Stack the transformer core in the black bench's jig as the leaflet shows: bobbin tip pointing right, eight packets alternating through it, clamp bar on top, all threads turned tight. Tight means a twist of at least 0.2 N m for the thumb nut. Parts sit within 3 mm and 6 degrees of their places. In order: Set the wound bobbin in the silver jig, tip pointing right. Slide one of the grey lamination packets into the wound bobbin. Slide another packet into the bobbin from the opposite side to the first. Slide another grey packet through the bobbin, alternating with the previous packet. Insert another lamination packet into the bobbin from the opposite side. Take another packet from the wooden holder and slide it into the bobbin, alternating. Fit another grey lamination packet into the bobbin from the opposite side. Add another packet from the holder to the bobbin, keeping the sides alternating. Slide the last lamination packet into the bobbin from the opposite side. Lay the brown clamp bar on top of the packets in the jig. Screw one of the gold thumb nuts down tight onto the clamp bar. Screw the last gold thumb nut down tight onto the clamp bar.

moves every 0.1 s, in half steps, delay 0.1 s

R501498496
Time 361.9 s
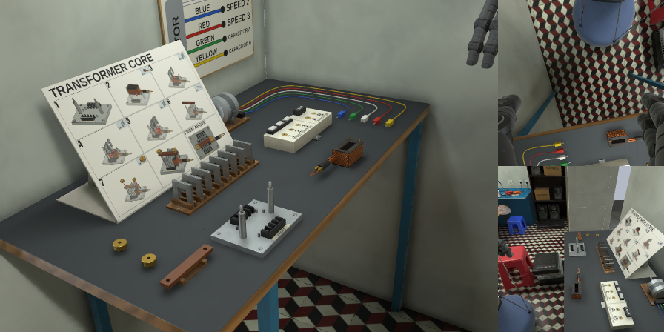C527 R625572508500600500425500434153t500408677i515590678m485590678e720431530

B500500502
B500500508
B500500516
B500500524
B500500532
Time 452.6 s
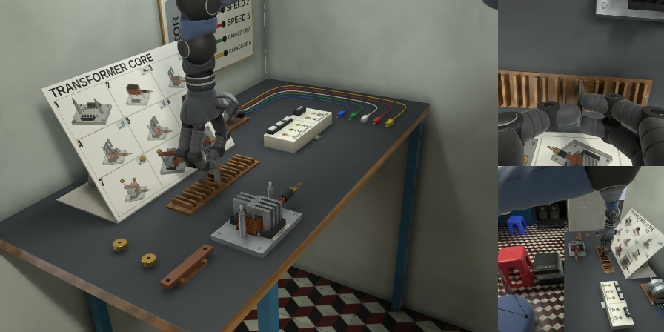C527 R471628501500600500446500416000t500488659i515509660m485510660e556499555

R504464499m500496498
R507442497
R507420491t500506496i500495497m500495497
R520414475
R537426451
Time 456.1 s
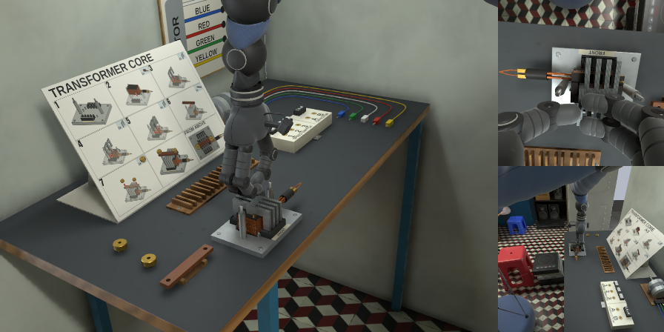C527 R496625466501600500446501416000t500488659i515509660m485509660e549490547

hold
R504496499
hold
hold
hold
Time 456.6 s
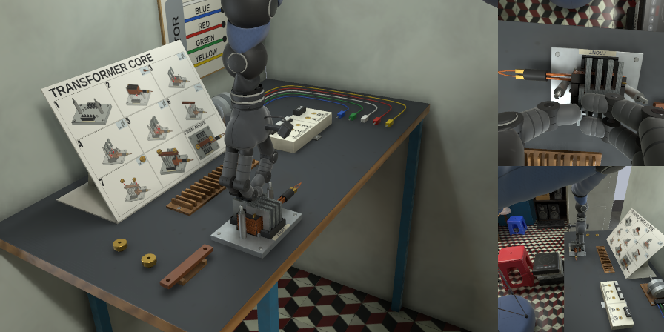C527 R496626466501600500446500416000t500488659i515509660m485509660e549491547

Rt500504498i500498499m500497499
Rt500500499i500499500m500499500
Rt500498500i500502500m500502500
Rt500497500i500503500m500503500
Rt500495500i500506500m500506500
Rt500489500i500512500m500512500
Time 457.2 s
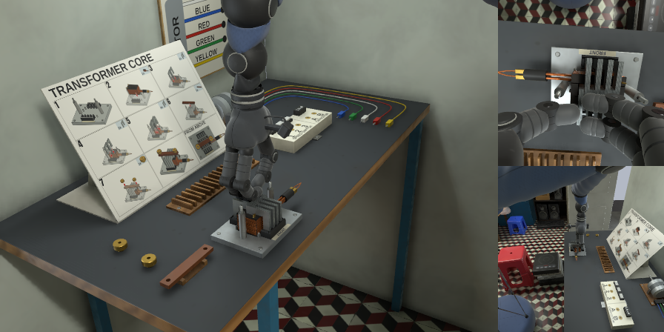C527 R496626466501600500446500416003t500486659i515511661m485511660e549491547

hold
hold
hold
hold
hold
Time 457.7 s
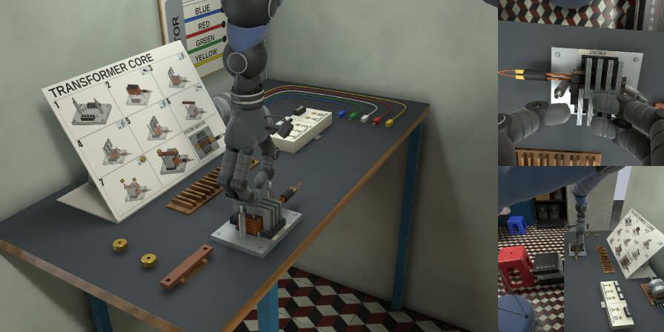C527 R496626466501600500446500416025t500475659i515522661m485522660e549491547

hold
R502496498
R502494498
R502482498
R502466498
R492462485500484500500
R473470462500456500500
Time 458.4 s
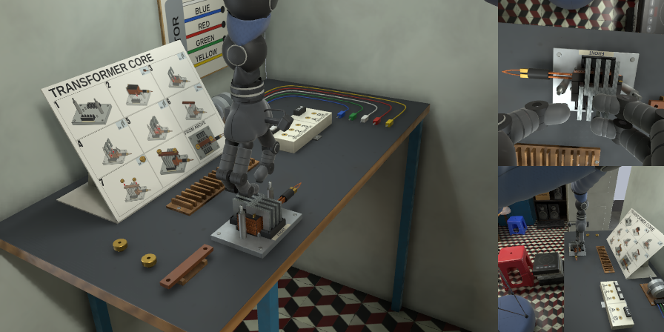C527 R496621465501600499450500414025t500475659i515522661m485522660e549488546

R460484442500434500500
R453492431500422500500
R451496430498420502500
R453496431498420502500
R453496431498418502500
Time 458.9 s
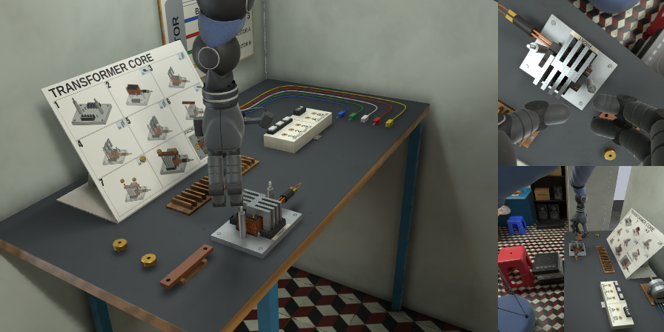C527 R483619448502600501515501401025t500476659i515522661m485522660e534475524

R451496430497418504500
R451502430495418503500
R453510431498420502500
R458526441498432502500
R472546458498450502500
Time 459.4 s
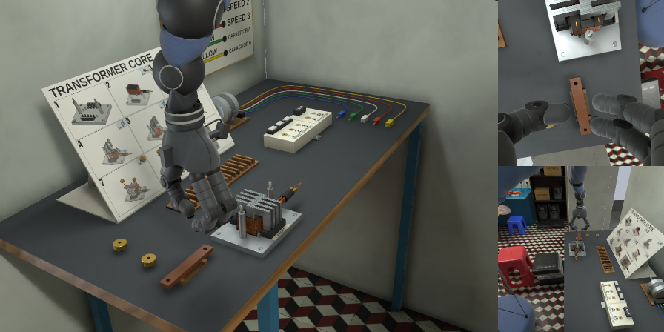C527 R471621431501600501573500431025t500476659i515522661m485522660e524469505

R485552476498470502500
R495542491497488504500
R500526498497496504500
R504510501
hold
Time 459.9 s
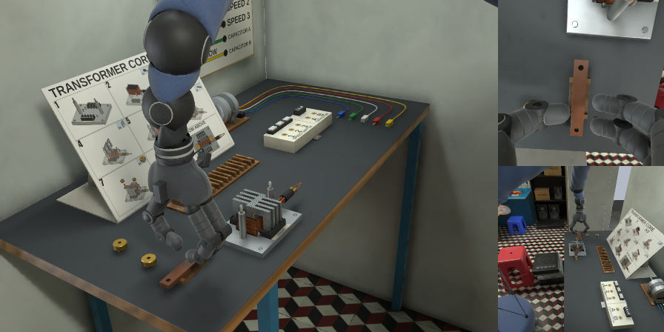C527 R468632427500600500585500447025t500476659i515522661m485522660e516473496

hold
R500514500500502500500
R498530502
R498532502
R500522500
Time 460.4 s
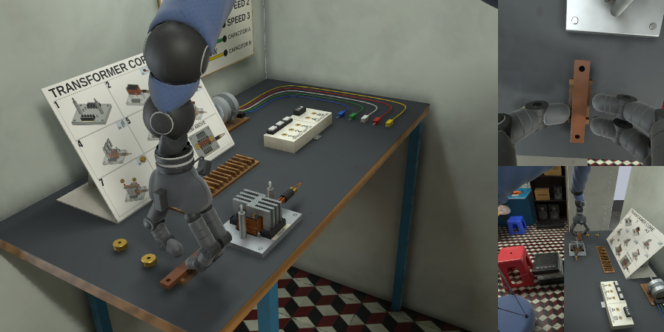C527 R467636427500600500584500446025t500476659i515522661m485522660e514476495

R502508498
R502500498
hold
hold
Rt500507500i500494500m500495500
hold
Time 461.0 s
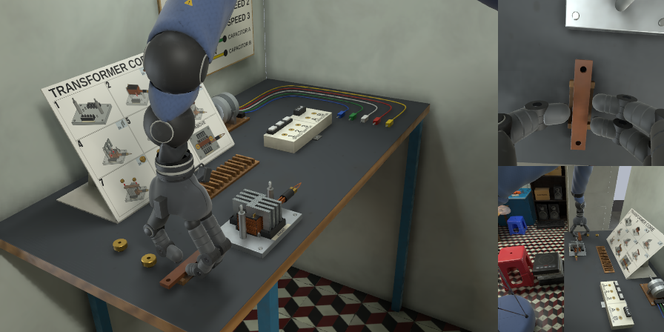C527 R467639427500600500584500446024t500476659i515522661m485522660e513478495

Rm500495500
Rt500503500i500494500m500495500
Rt500498500i500499500m500495500
Rt500499499i500499499m500499500
Rt500502498i500497498m500499499
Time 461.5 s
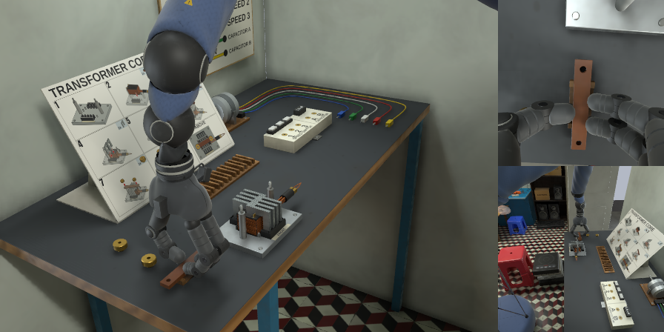C527 R467638427500600500584500446013t500481660i515516661m485516661e513478495

Rt500506496i500495497m500498497
Rt500507496i500494497m500495497
hold
R502486498t500507496i500493497m500494497
R502468498
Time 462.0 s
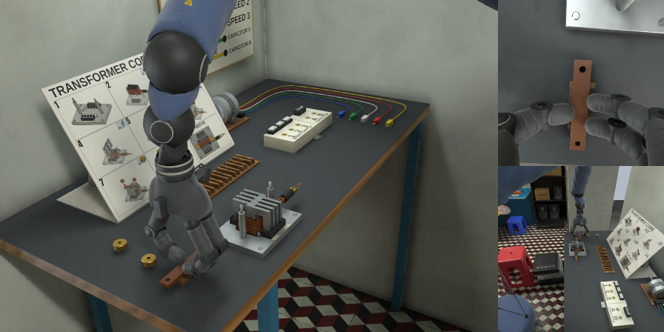C527 R467639427500600500584500446013t500481659i515516660m485516660e513477495

R506446501
R509424505
R523418520
R543428541
R558448557
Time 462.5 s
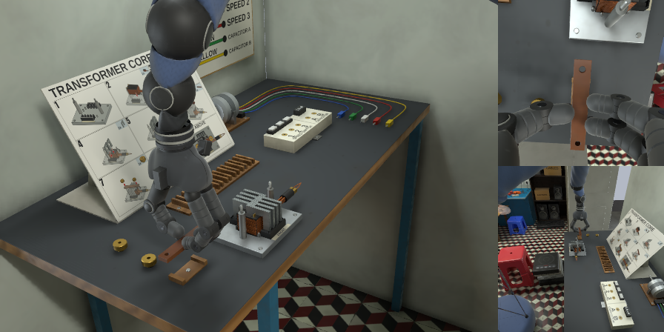C527 R469624429499600499584500446013t500481659i515516660m485516660e521470500

R569472567
R574490573
R578496576
R575498569
R568498562
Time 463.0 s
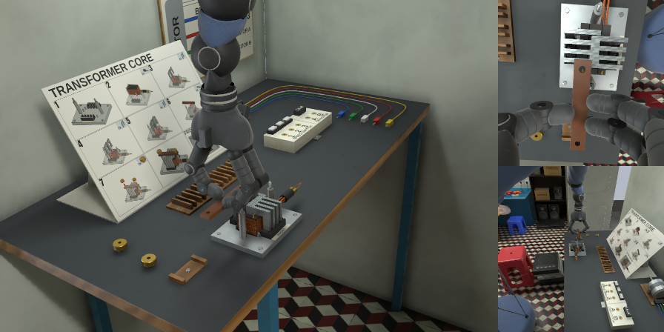C527 R486618447499600499584500446013t500481659i515516660m485516660e538469522

R554500548
R534504531
R520504517
hold
R504498501
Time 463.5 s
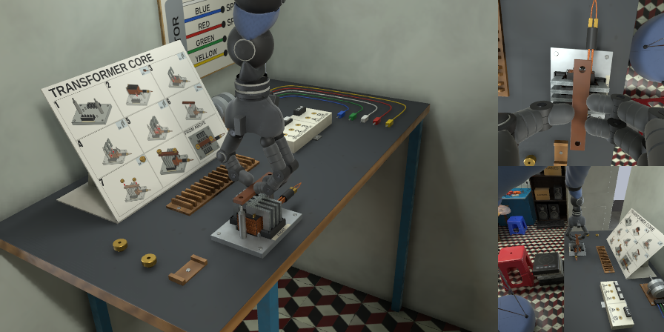C527 R498619458500600499584500446013t500481659i515516660m485516660e548473535

hold
hold
hold
R500502498502500500500
R500506498
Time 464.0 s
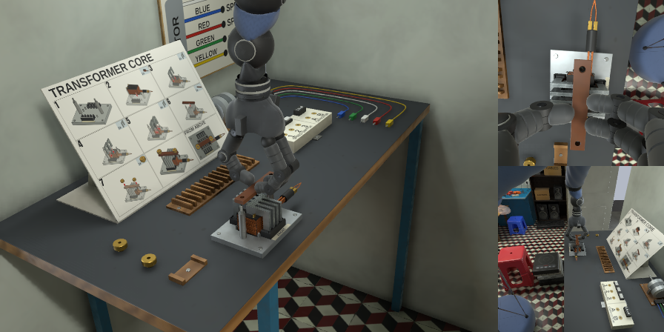C527 R498619458500600500584500446013t500481659i515516660m485516660e548472535

R500506498502500498500
R500504498
R500504498
R502506500t500508496m500495498
R502506500500500502500
